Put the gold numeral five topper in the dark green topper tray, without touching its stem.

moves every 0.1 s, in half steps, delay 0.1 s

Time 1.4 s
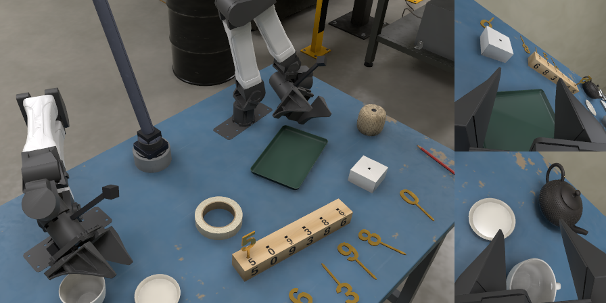C542 R448687374563554444481441422075 L559687493536515408424447462075

hold
L499500498503502497500
L497500492506506493500
L496500484516512486500
L495498474525520476500
L492496467534526466500
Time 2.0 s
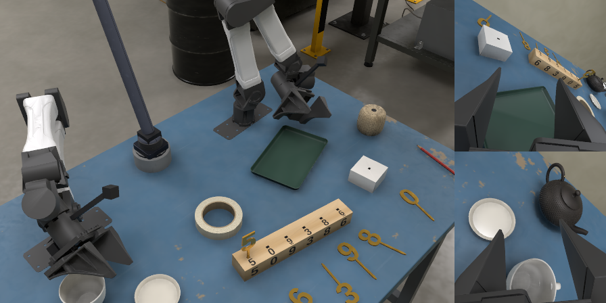C542 R448687374563554444481441422075 L558687490530521407417457464075

L489496459539532460500
L484496457542534452500
L482496458541534451500
L480496458541536449500
L483496459537536450500
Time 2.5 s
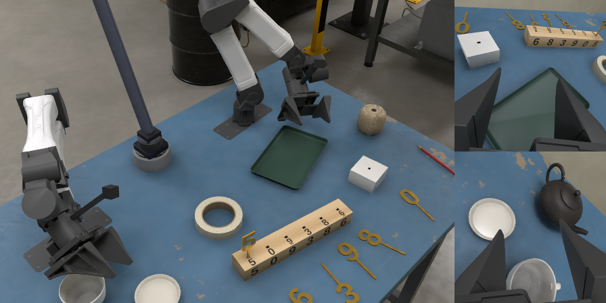C542 R448687374563554444481441422075 L553687479514545412401500484075

L484494461536536448500
L481492460536536446500
L479488461535534444500
L474486458535534444500
L471484455532534443500
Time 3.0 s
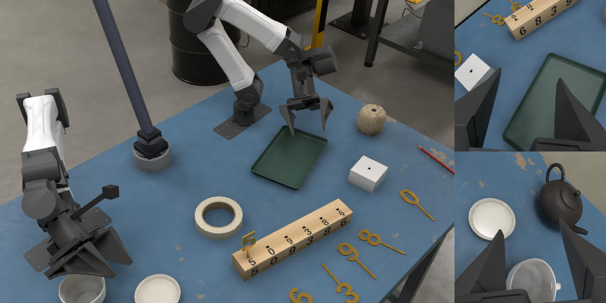C542 R448687374563554444481441422075 L546686470512565425411541521075

L469486452530532444500
L464486449530530444500
L459486447530530444500
L457486441529528445500
L454486434526530443500
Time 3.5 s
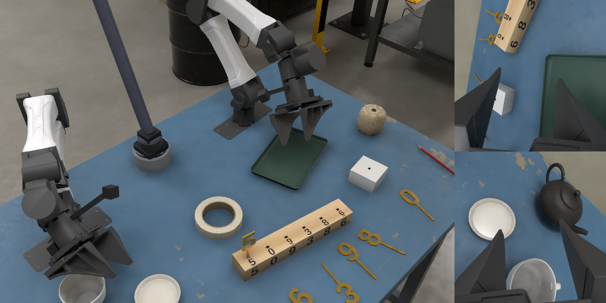C542 R448687374563554444481441422075 L537684458527575440447564556075

L454488427522532445500
L455492423523534447500
L453496424522538449500
L451496424522542451500
L453498426521542454500
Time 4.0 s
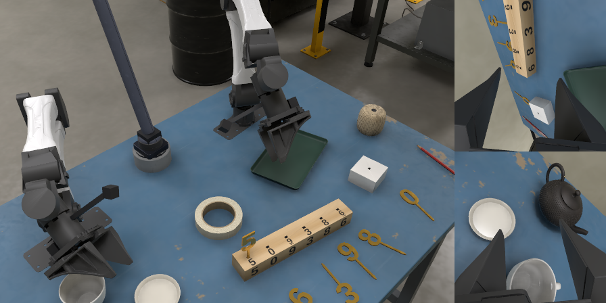C542 R448687374563554444481441422075 L525683440542572444497563578075

L455498425521544454500
L456500427521546454500
L454502427519546454500
L454504427519546454500
L455504429521546454500
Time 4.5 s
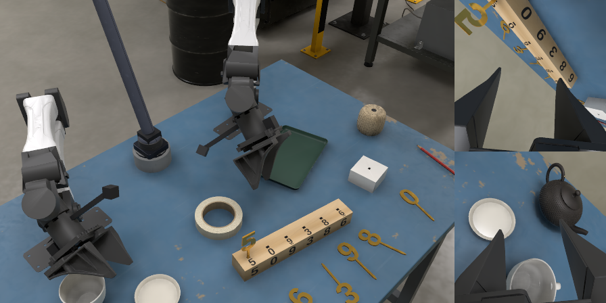C542 R448687374563554444481441422075 L514684423546565439549539578075

L459504430521546454500
L459504430519544454500
L461504435519540459500
L468502448515534465500
L477500461510524475500
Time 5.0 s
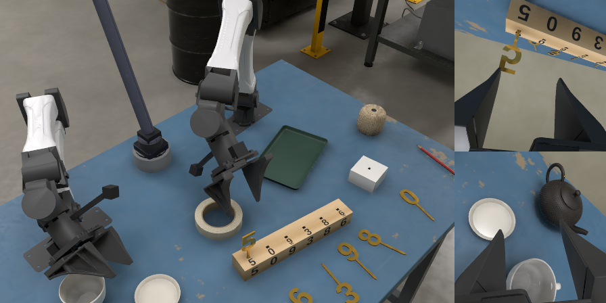C542 R448687374563554444481441422075 L505685407546559433581503558075

L484500474506516483500
L489500483503510490500
hold
hold
L498500494499500498494
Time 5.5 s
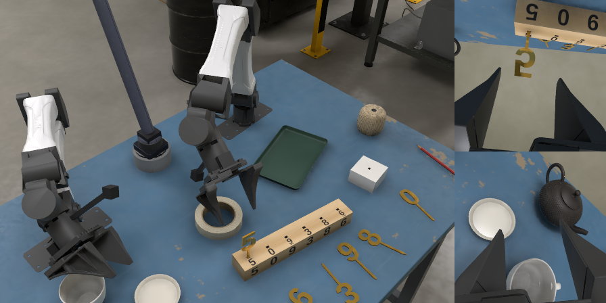C542 R448687374563554444481441422075 L503685404545558432585494552075

L500502487500500500500
L505504479497500503493
L509508467493500509500
L516510458490498514494
L521508454492498514500
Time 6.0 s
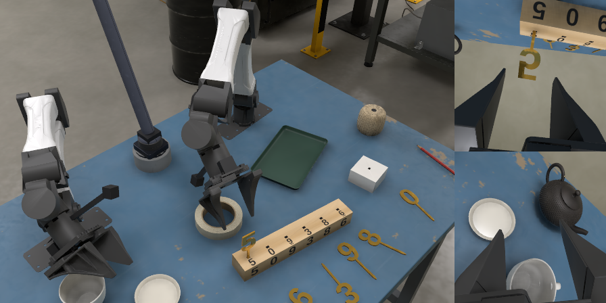C542 R448687374563554444481441422075 L505686399543557430585501553058

L521504458493500511494
L517502466
L511500477497500503500
L505500485
hold
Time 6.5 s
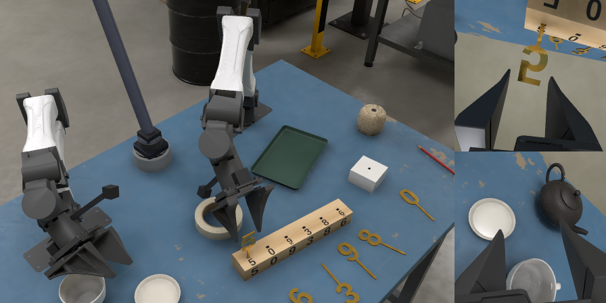C542 R448687374563554444481441422075 L508687393540558429585506553052

hold
L505500496500500500487
L509500497500500500475
hold
L503502497500500500497
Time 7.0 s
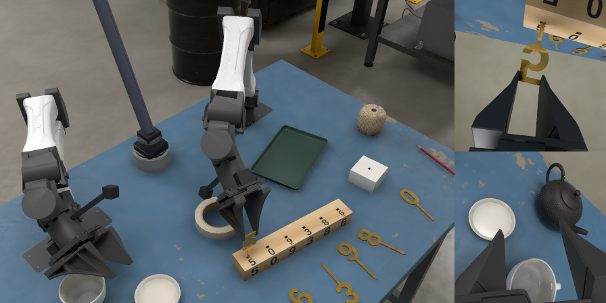C542 R448687374563554444481441422075 L509687393540557429585506553029

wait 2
L506496498
L506488498
L509476501
L511464502
L513450506
L515440507
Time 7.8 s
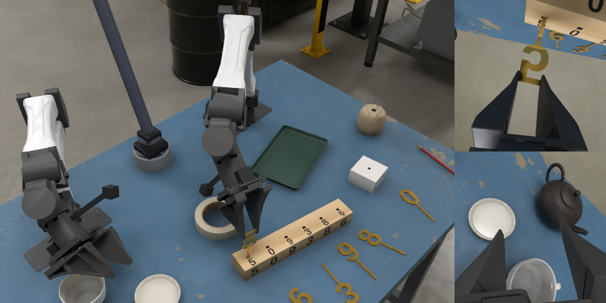C542 R448687374563554444481441422075 L510683392539558429585507552029

L515444507
L515458505
L510476503
hold
hold
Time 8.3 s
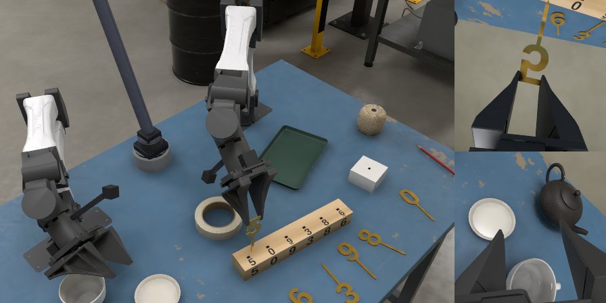C542 R448687374563554444481441422075 L511675393540558429585506553029

hold
L508480505498498501500
L516468509497496503500
L527452522492488514500
L537442537488476526500
L545446558484468538500
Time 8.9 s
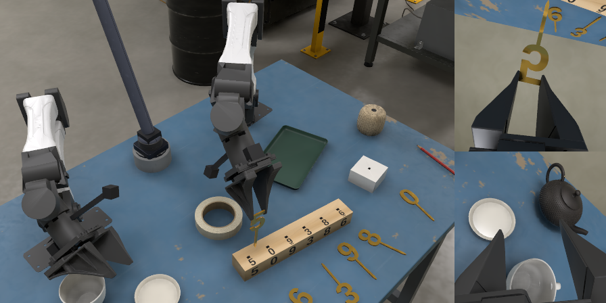C542 R448687374563554444481441422075 L515670396540559430581513557029

L547458576482462545500
L545478586484462549500
L539492588486462550500
L536506591489462551500
L534510592490462553500
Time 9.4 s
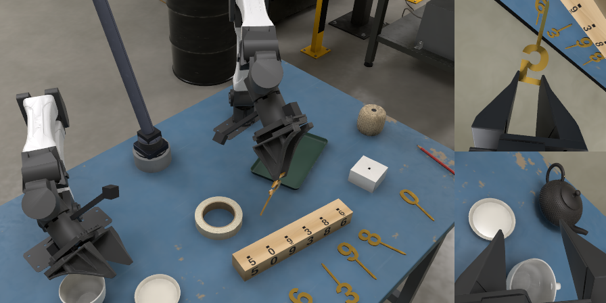C542 R448687374563554444481441422075 L526663414538565434547548574029

L532514593492462554500
L529514591493462556500
L528522592494462558500
L526528593495462557500
L525532591497462556500
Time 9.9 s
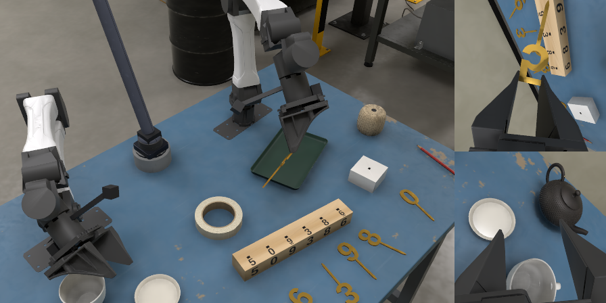C542 R448687374563554444481441422075 L535667436526575440495563577029

L521532586499464556500
L520536584500464558500
L520538582502462557500
L517542581504462556500
L515546580504462556500
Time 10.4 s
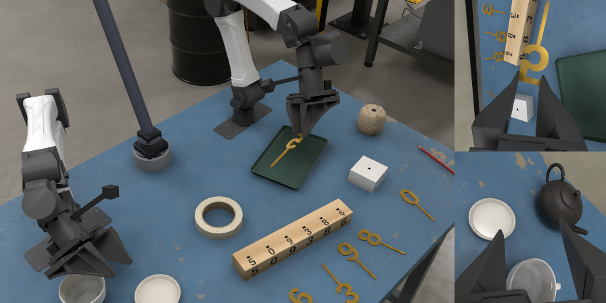C542 R448687374563554444481441422075 L541676457507584446443548567029

L511550577505462554500
L509556578507462555500
L508564574507464555500
L508568567505468549500
L504566558504478533500
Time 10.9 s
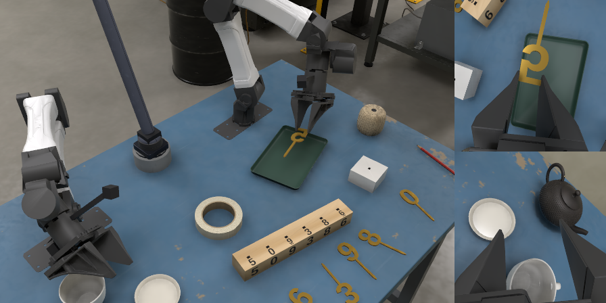C542 R448687374563554444481441422075 L545689476486585449411511544029

L502560551502488518500
L498544535
L497530520
hold
L500508504
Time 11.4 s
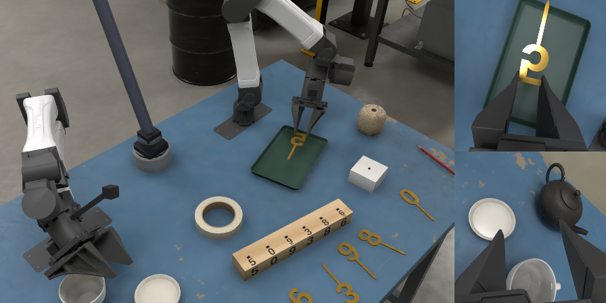C542 R448687374563554444481441422075 L545700485480584449407500537029

hold
hold
L499510503
L497518503
L493530505
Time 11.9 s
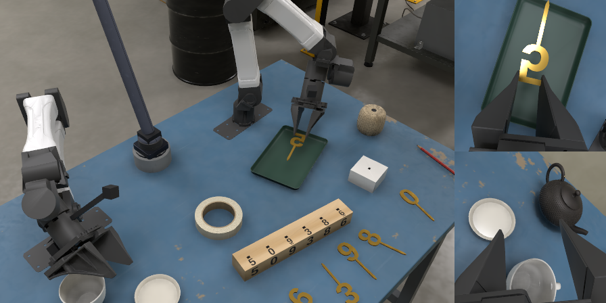C542 R448687374563554444481441422075 L545701485480584449407500537029

L493538505503500501500
L493542505
L495540504
L496534501502500499500
L498528501
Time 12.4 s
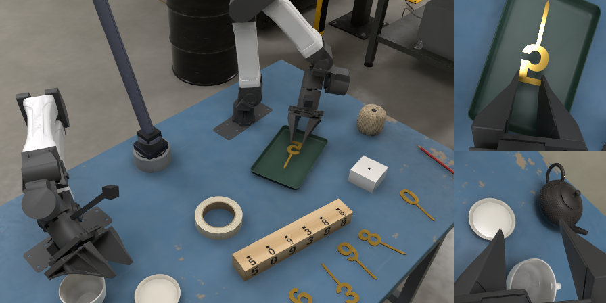C542 R448687374563554444481441422075 L544710486479584450407499537029

L499520503
L499514503
hold
hold
hold
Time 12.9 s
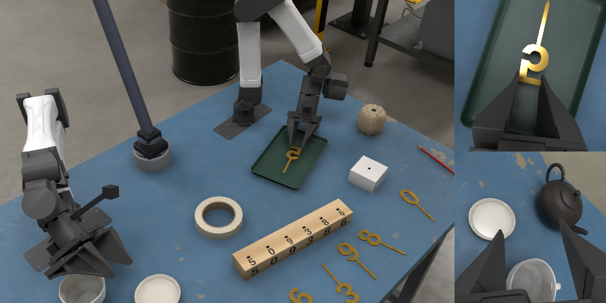C542 R448687374563554444481441422075 L544713486480584450407499537029

L499504503500500500510
hold
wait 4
L500498500
L500492500
L503476501
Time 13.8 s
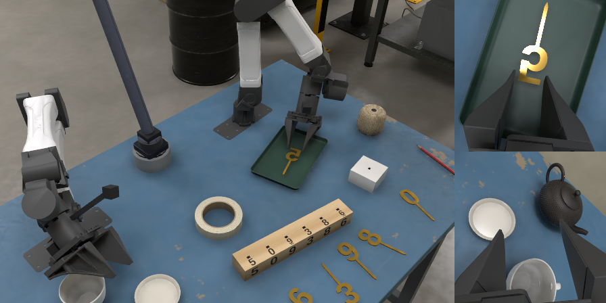C542 R448687374563554444481441422075 L543713486479584450407499537039

L505454502
L508434505501500497536
L509420512
L508414516
L506412517
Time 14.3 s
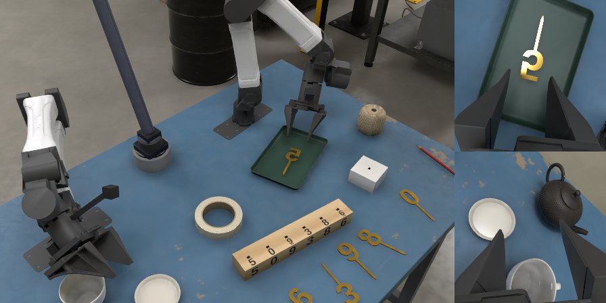C542 R448687374563554444481441422075 L545699487480584450407500537073

L506424515
L503444514
L501466508
hold
hold
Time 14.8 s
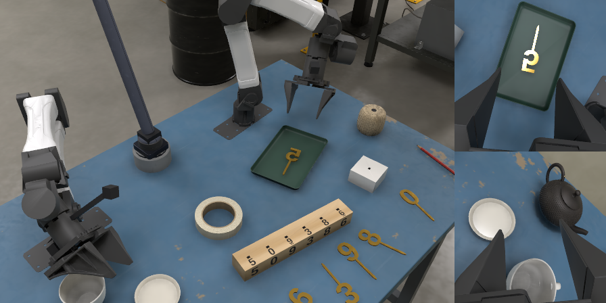C542 R448687374563554444481441422075 L545685490479584450407499537075

hold
hold
hold
hold
hold
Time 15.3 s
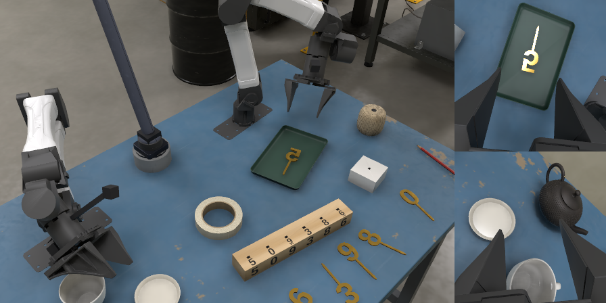C542 R448687374563554444481441422075 L546685490479584450407499537075

hold
hold
hold
hold
hold
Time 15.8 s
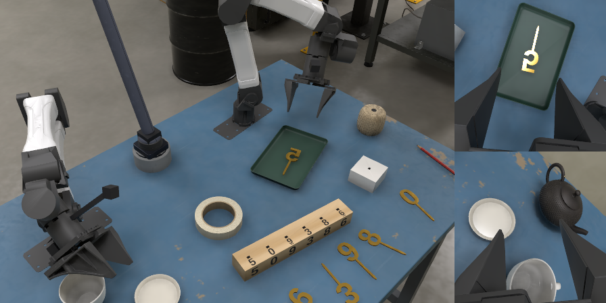C542 R448687374563554444481441422075 L546685490479584450407499537075

done
